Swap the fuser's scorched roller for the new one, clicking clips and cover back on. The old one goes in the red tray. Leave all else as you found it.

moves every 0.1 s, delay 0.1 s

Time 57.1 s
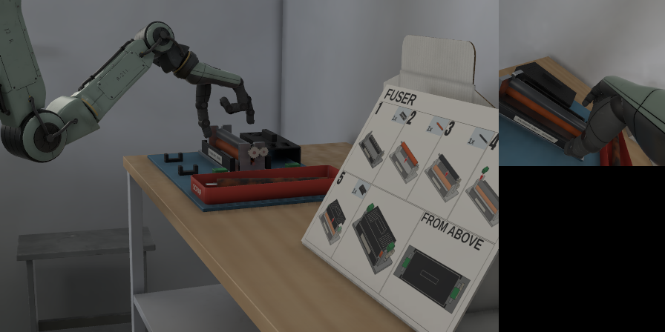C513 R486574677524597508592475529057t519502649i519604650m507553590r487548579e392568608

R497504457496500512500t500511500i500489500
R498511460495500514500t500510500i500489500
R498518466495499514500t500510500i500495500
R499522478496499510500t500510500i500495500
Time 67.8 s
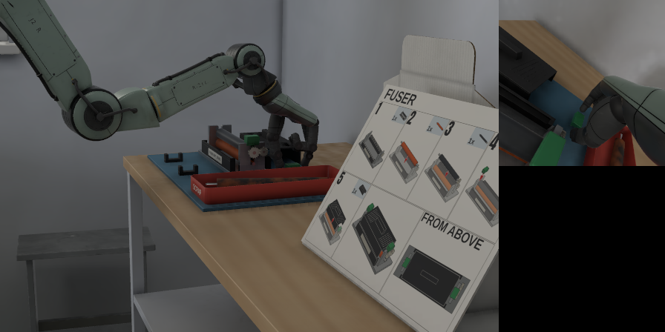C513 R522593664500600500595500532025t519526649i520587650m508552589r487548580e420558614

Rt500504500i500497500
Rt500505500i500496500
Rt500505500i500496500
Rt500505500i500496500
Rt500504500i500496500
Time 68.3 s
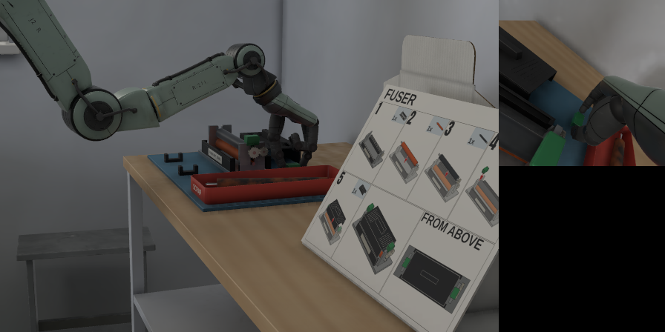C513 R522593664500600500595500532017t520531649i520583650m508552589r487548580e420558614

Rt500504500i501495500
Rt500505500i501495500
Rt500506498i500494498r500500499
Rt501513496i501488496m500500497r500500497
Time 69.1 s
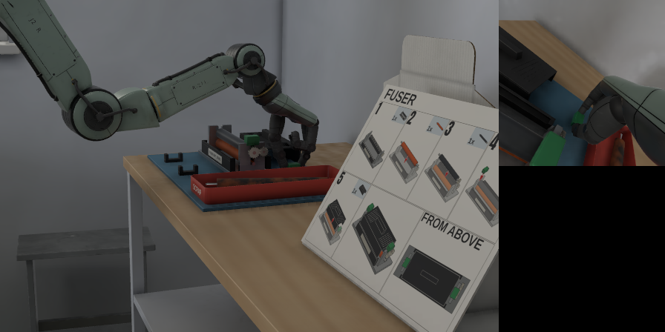C513 R522593664500600500595500532011t520535648i521579650m508552585r487548575e420558614

Rm500500496r500500497
Rm500500496r500501497
R500494500m500500496r500501497
R500484500
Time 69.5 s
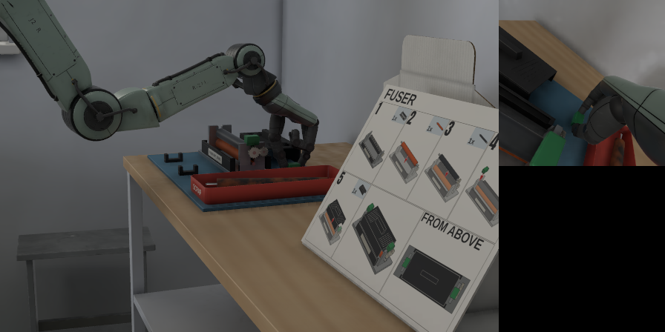C513 R522592664500600500595500532011t520535648i521579650m508553579r487549571e420558614

R497473504m500501497r500501498
R493463509
R487462517501500500500
R481469527502500501500r500502499
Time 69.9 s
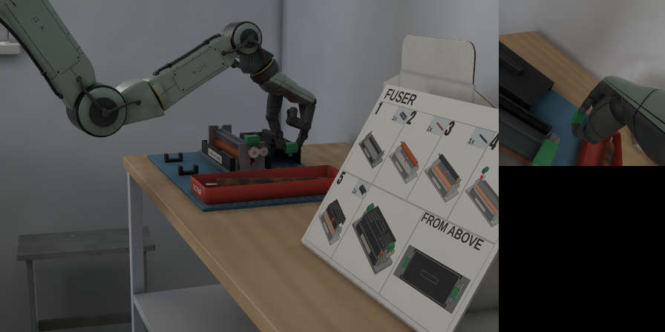C513 R520579667500600501595499532011t520535648i521579650m508554576r487550569e422556616

R476479535502500502500
R472489538502501502500
R471497539502501501500
R471499540503500501500
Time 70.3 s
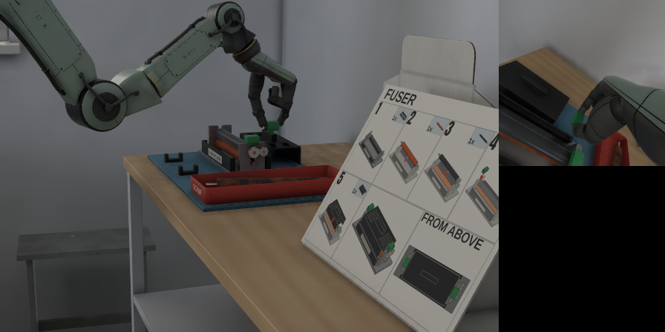C513 R509571683499600504595500531011t520535648i521579650m508554576r487552568e421555622

R471500539503500501500
R471500539503500501500
R471500539503500502500
R471500539503500502500
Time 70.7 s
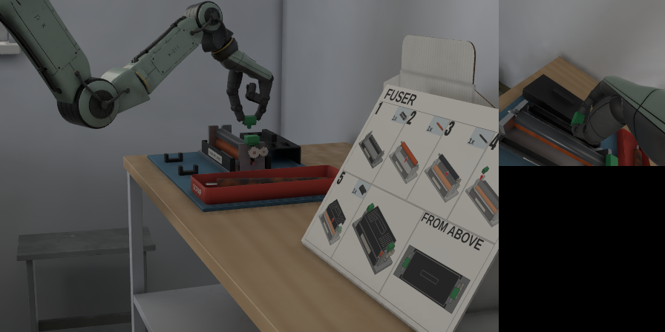C513 R496571701498600509595500531011t520535648i521579650m508554576r487552568e416555629

R471500539503501501500
R472499538503501501500
R475500533503500501500
R481500525
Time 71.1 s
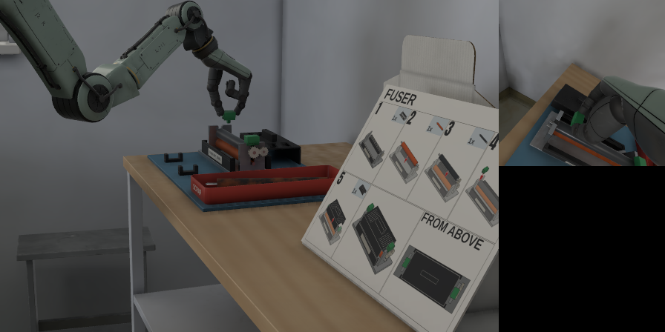C513 R484571719496599513595500530011t520535648i521579650m508554576r487552568e411553637

R489500515
R496499505501500500500
hold
hold
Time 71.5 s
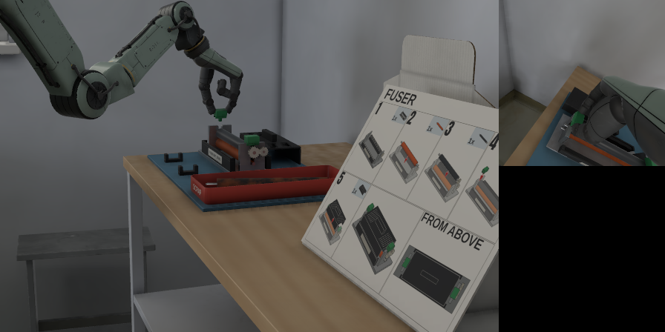C513 R480571724496599514595500530011t520535648i521579650m508554576r487552568e409552640

hold
hold
R500504501499502500500
R499508501498504499500t503518495i502483495
R499510501498503499500
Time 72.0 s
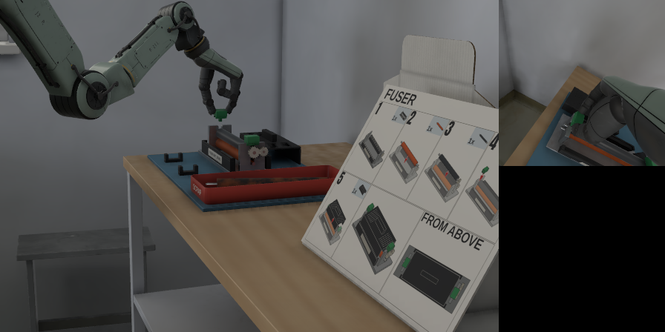C513 R480572725496599513596500528011t520535648i521579650m508554576r487552568e409552640

R500510500
R500507499
R500505499501500500500
hold
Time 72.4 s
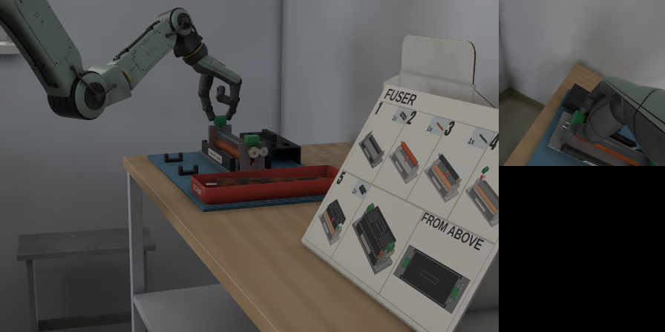C513 R480576725497599512597500526012t521535648i520579649m508554576r487552568e408553640

R500501502
R499501503499500500500
R499502504497500499500
R499503505494499498500
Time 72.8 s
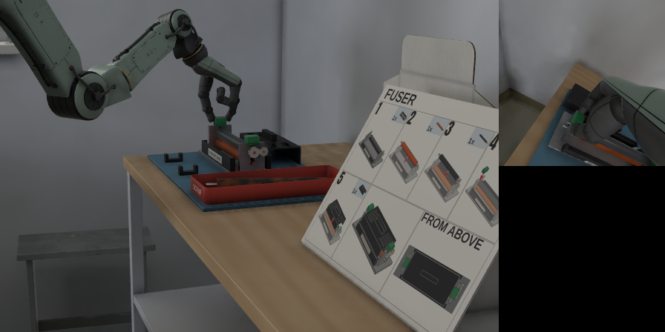C513 R480576725497599512597500526012t521535648i520579649m508554576r487552568e408552640

R498505505491499497500
R499506504491499497500
R499507502493498498500
hold
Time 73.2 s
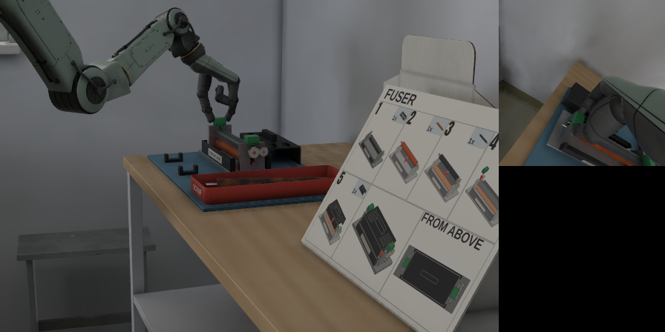C513 R479577726501600501596499527011t520535648i520578649m508554576r487552568e408550644

R500504500
R500504500499500500500
hold
Rt503522493i503479494
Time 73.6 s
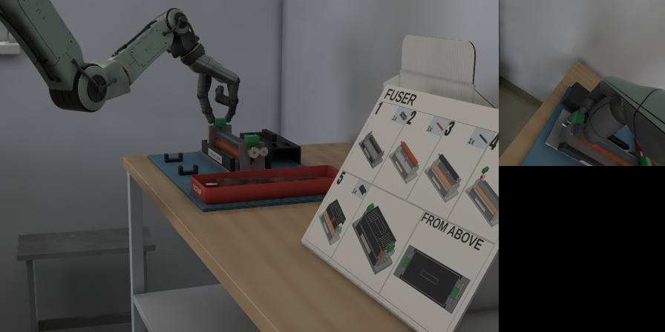C513 R479577726502600498596499528011t520535648i520579649m508554576r487552568e408549645

R500505500t505533487i506469488
R500506500t505534487i506467487
R500510500i504466486
R500515501
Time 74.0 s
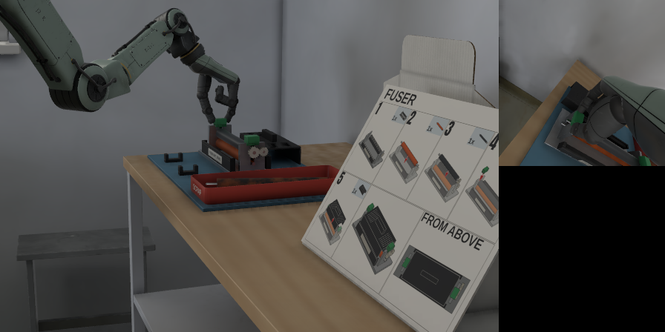C513 R479577726502600498596499528010t521536648i525578650m508554576r487552568e408549645

R500517500
R500517500t504534487
R500515500
R500511500
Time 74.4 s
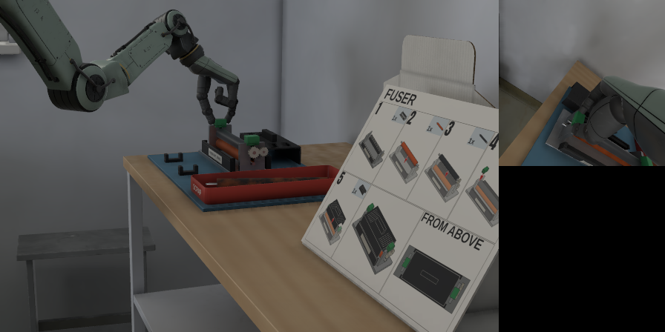C513 R479578726503600499596498528010t519536648i521578649m508554576r487552568e408549645

R500506500
R500501499
R500501499
hold
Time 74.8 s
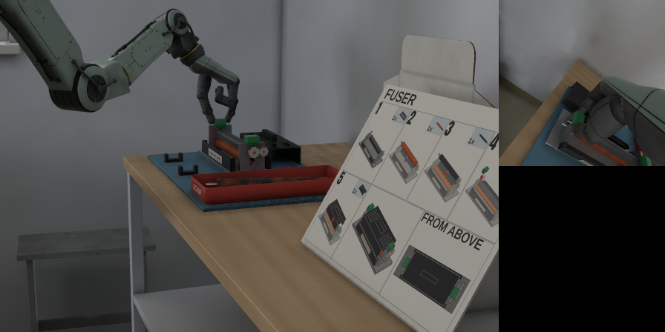C513 R479578726502600498596499528010t519536648i521578649m508554576r487552568e408549645

hold
R500501500t502518495i502482495
R500500500t499500500i500499500
Rt500499500i500501500
hold
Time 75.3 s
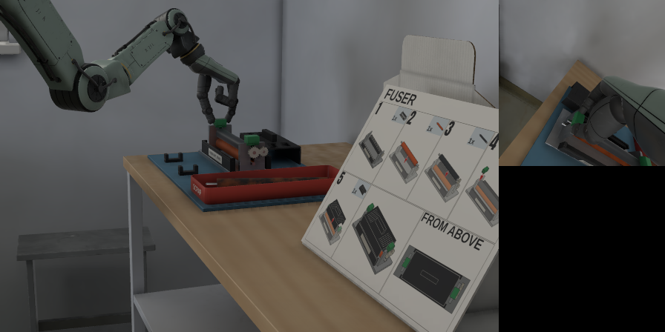C513 R479577726502600498596499528012t519535648i521579650m508554576r487552568e408549645

Rt500500499
R500498500t500499500i500500499
R500493500t500495500i499504500m500500501r500500501
R500488500t501489500i499510500m500499506r500498505
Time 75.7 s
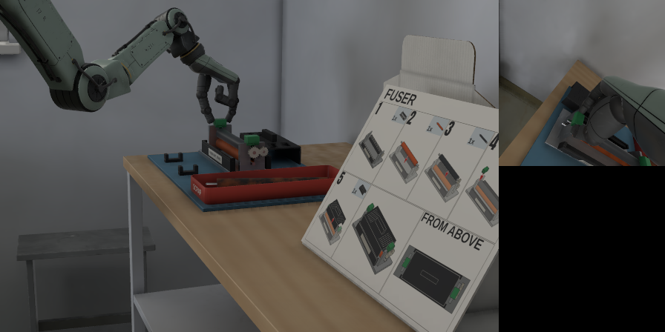C513 R479577726501600498596499528015t518533648i521581649m508554576r487552568e408549645

R500486500t501491500m500500507r500497508
R501486500t501495500i500504500m500500507r500497508
R501490500i500499500m499500507r500499506
Rm499499506
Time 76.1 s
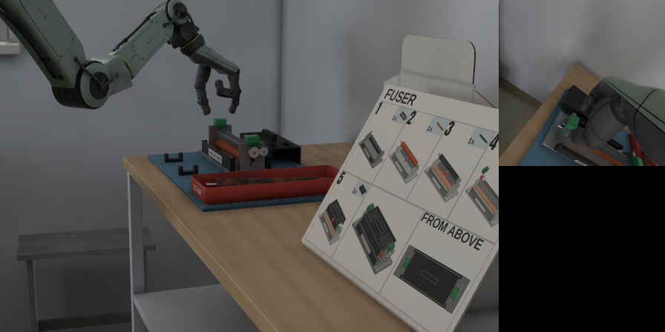C513 R479571726502600498596499528029t519524648i520590650m508553584r487548577e409548647

Rr500500502
Rm500500502
hold
Rt500497501i500505501m500500505
Rt500486502i501515502m499506526
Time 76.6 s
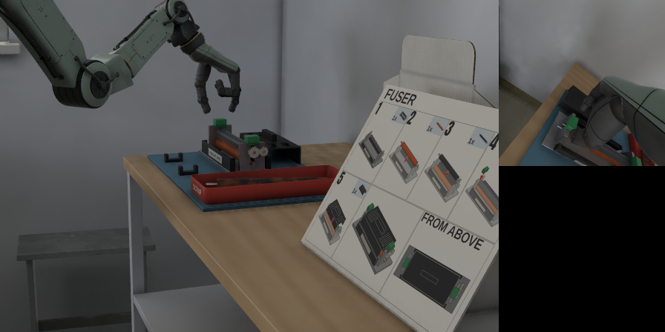C513 R479571726501600498596499528029t519523649i520590650m508552591r487548579e409548647

Rt500473501i504526501m498533551
Rt500470499i509528499m498561551
Rt500479497i507515498m501562528
Ri506509498m503535506
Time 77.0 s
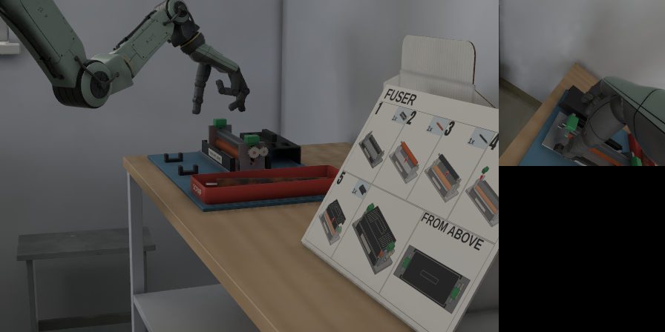C513 R479571726501600498596499528106t519490648i528621650m506609650r487548579e409548647

Rt500497499m502517500
hold
hold
hold
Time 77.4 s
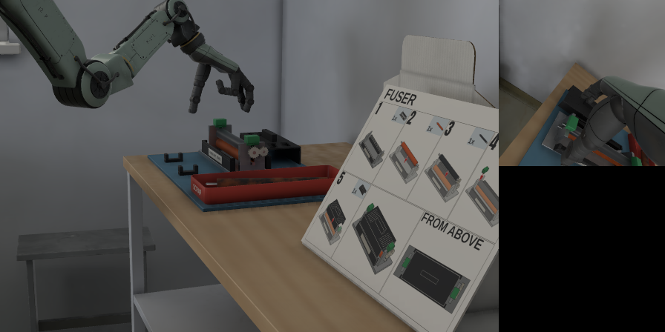C513 R479571726501600498596499528115t519487647i531625649m508625650r487548579e409548647

R509500498t500507501i500494501m500497500
R519500496t500511501i500491501m500494500
R530500493501499501500t500512501i500489501m500491500
R539500491t500511500i500490500m500490500
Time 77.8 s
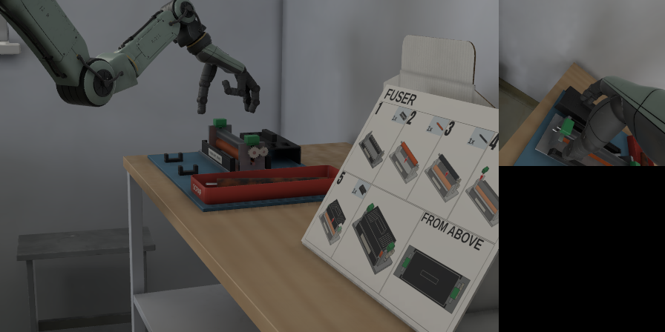C513 R485571725501600498596500529104t520496649i530617650m508621650r487548579e411547647

R543500491501498500500t500511500i500490500m500489500
R543500491502498500500t500511500i500490500m500489500
R538504492502499500500t500511500i500490500m500490500
R531509493501499500500t500511500i500490500m500490500
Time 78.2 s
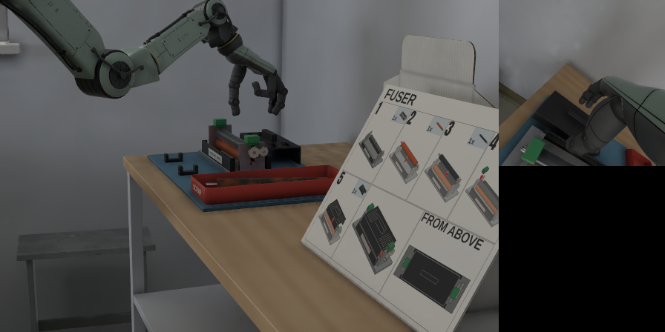C513 R504571720500600499595500531076t520510649i530604650m508607650r487548579e421542646

R518514496t500510500i500490500m500490500
R508516498t500509500i500489500m500489500
R502511499t500508500i500489500m500489500
R500503500t500509500i500489500m500489500
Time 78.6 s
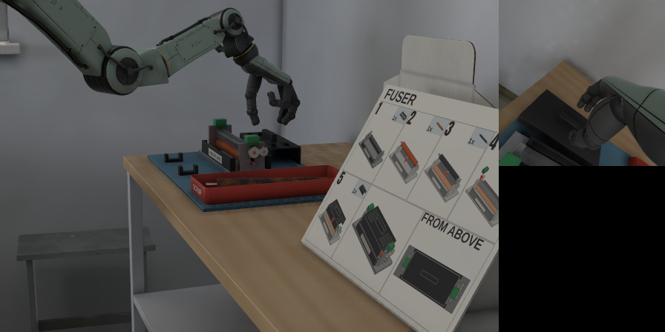C513 R511577718499600499595501532050t520523649i530590650m508593650r487548579e426540645

Rt500509500i500494500m500490500
Rt500502500i500495500m500495500
Rt500503500m500495500
Rt500502499i500497499m500498499
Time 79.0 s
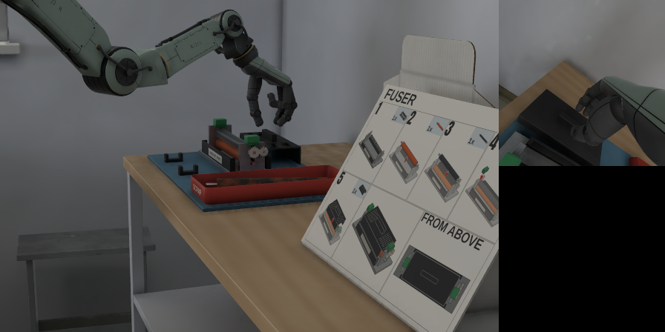C513 R511578719500600500595500532032t520530649i530581650m508582650r487548579e425540644

R500506499500501500500t501512497i500493498m500494498r500500498
R500515499500503500500t500501500i501500500m500499500r500500501
R500519499500503500500t500504500i500498500m500498500r500500499
R500517500t499496502i500503501m500502501r500500501
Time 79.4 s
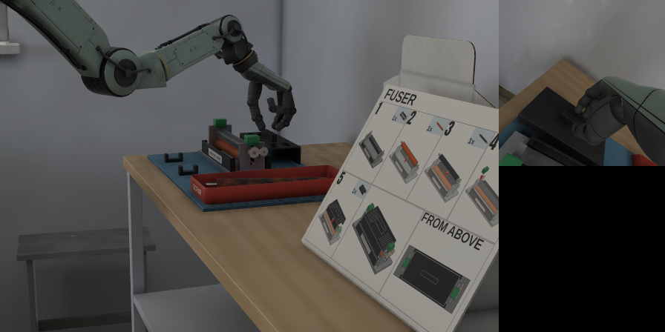C513 R511582718500600500596500529022t520536648i531577649m508578649r487548579e425541644

R500511500t500497501
R500504500
hold
hold
Rt500501500i500499500
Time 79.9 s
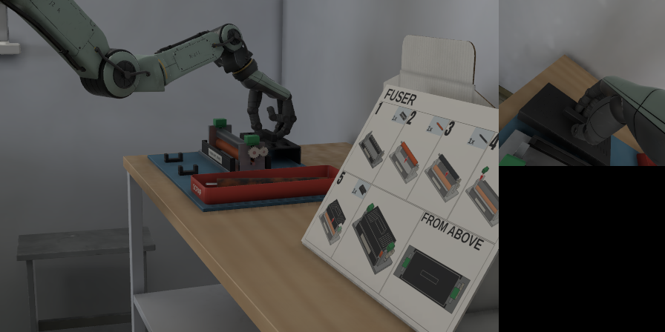C513 R511586718500600500596500529027t520533649i531579650m508579650r487548579e424542644

Rt500505500i500496500m500496500
Rt500506500i500495500m500495500
Rt500506500i500494500m500495500
Rt500505500i500494500m500495500
Rt500505500i500494500m500495500
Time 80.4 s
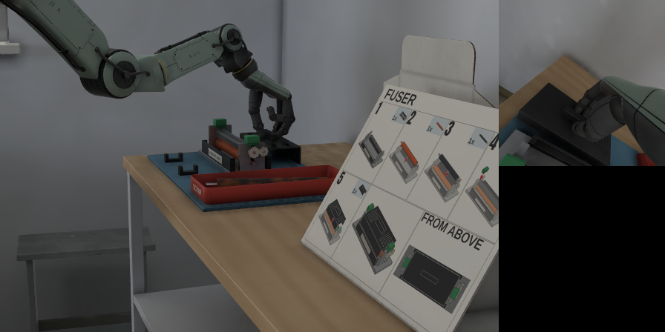C513 R511586718500600500596500529015t520539649i531573650m508574650r487548579e424542644

Rt500505500i500499500m500495500
Rt500502499i500497499m500499499
Rt501511496i499493497m500496497r500500499
Rt502520493i498488496m500491496r500500496
Rt502526490i497486495m500489495
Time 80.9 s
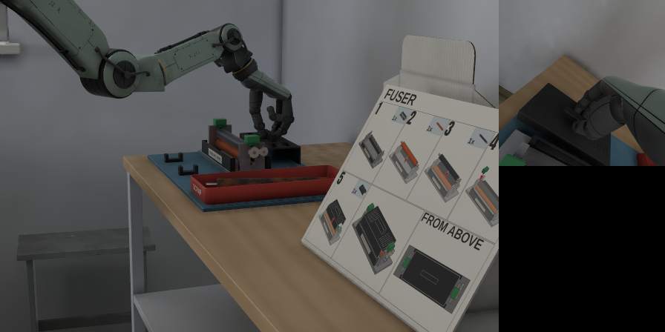C513 R511586718500600500596500529010t520541649i531570650m508571649r487548579e424542644

Rr500500496
Rr500500497
Rr500500497
Rr500501497
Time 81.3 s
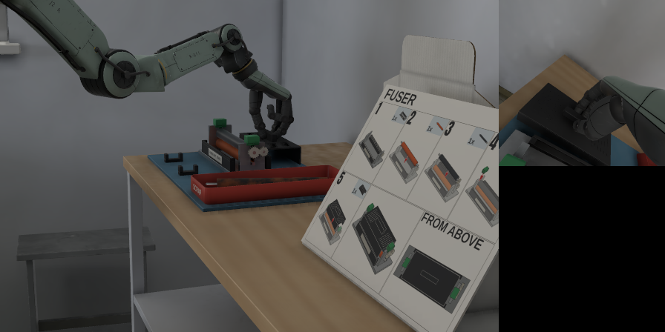C513 R511586718500600500596500529008t520543649i531570650m509570649r487548574e424542644

hold
R500493500r500501497
R500482500
R499467499t503525490r500501497
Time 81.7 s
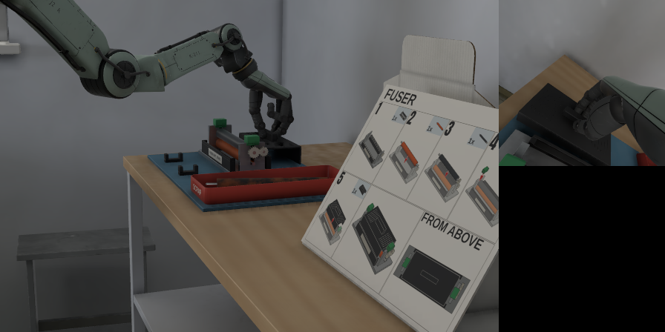C513 R511585718500600500596500529008t520543648i531570650m509570649r487550571e424542644

R498455498
R492452492
R485456484r499501499
R477466475500499501500
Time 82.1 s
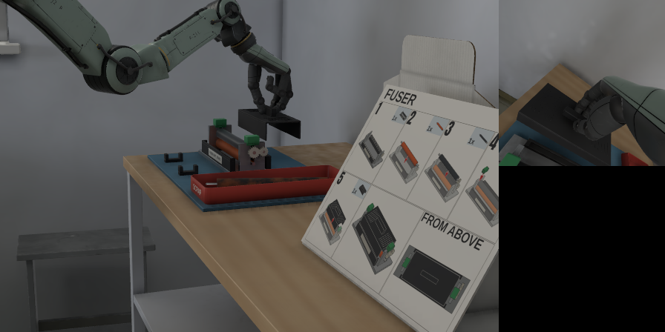C513 R509567717500600500596499529008t520543648i531570650m509570649r487551568e425540645

R470478468499498501500
R467490466499498501500
R468499467499498501500
R476513474
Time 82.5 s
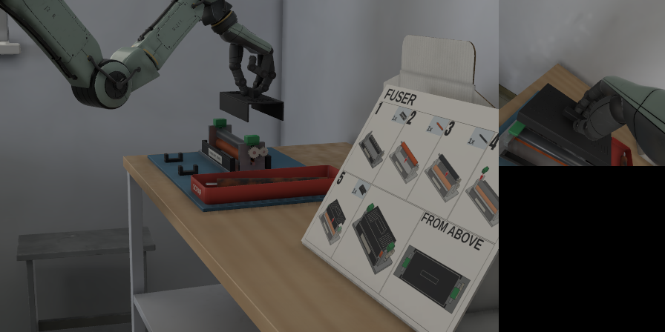C513 R497557704501600501595499531008t520543648i531570650m509570649r486551567e420548638

R486528485499499501500
R494534493
R498530498
R500519500
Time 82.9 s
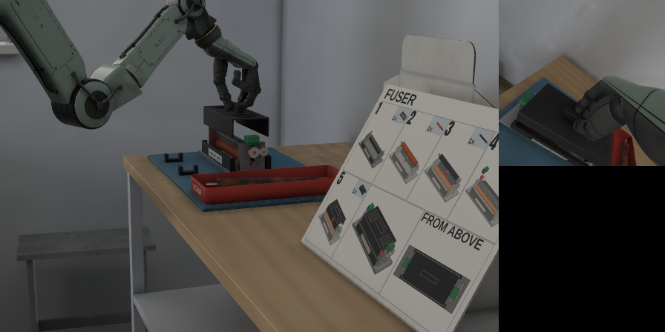C513 R489567697500600500595500532008t520543648i531570650m509570649r486551567e412556630

hold
hold
hold
hold
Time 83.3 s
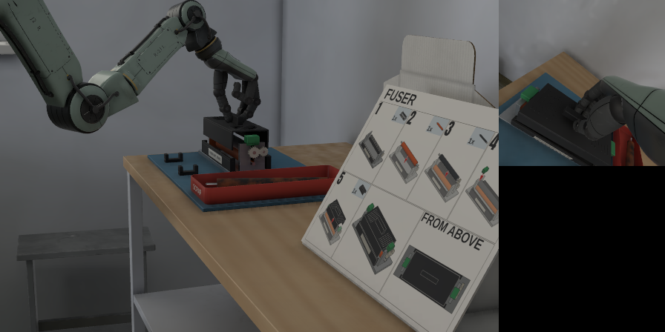C513 R489572697500600500595500532008t520543648i531570650m509570649r486551567e410557629

R499502499502501497500
R498505498504502494500
R498506499504502494500
R498505500503501496500
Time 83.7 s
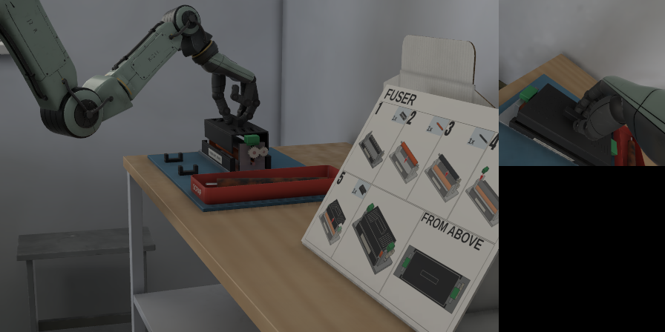C513 R489573697505600504595494530008t520543648i531570650m509570649r486551567e408559626

R498506500
R500505500
R499503498
R498501497
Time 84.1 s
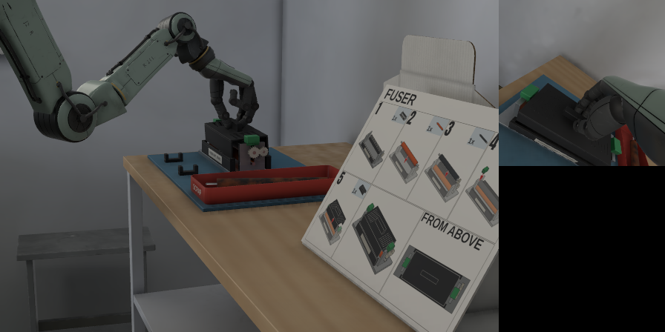C513 R489576697508600505595491530008t520543648i531570650m509570649r486551567e405561624

R498500496
R498501497
R500503498498500502500t504524491m498488495
R501505500497500504500
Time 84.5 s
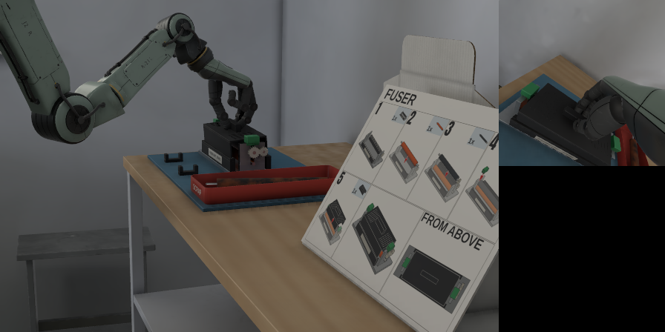C513 R488576696508600505595491530008t520543648i531570650m509571649r486551567e404561623

R502506500497500504500
R501506500498500504500
R500505499
hold
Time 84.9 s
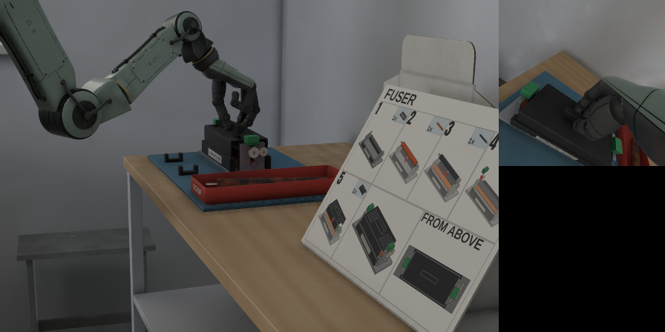C513 R489577697502600503595497530008t520543648i531570650m507571650r486551567e407560626

hold
R500506499t505531486i497481492m499484492
R500507500t505533485i497480492
R500510500t505534485m500483492
R500512500i495481492m500484492
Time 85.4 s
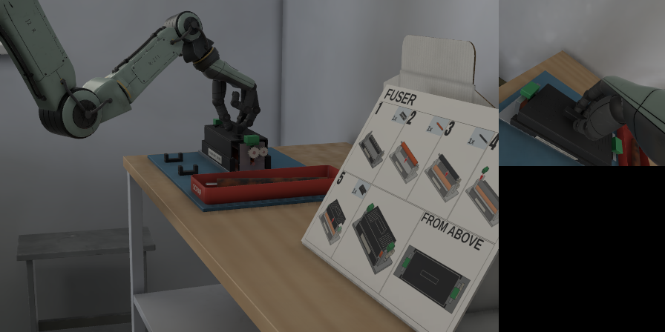C513 R489577697502600503595497530008t520543648i532570650m507570649r486551567e407559626

R500513500
hold
R500510500
R500507499
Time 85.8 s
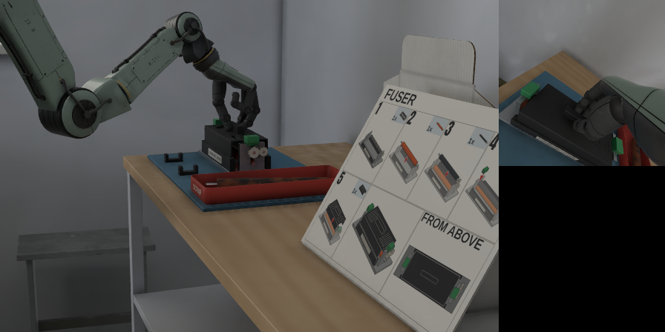C513 R489577697502600503595497530007t520544648i530570650m508571649r486551567e407559626

R500503499
R500500500
hold
R500500499t504534484
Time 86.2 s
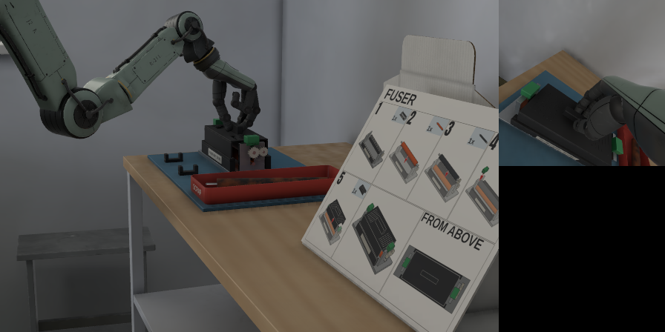C513 R489577697502600502595497530007t520544648i530570650m508570649r486551567e408559626

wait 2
Rt502518494i499490497m500492497
R500499499t500500501i500499500m500499500
Rt500499500i500501500m500501500
R500499500499500500500
Rt500500499i499500499m500500499
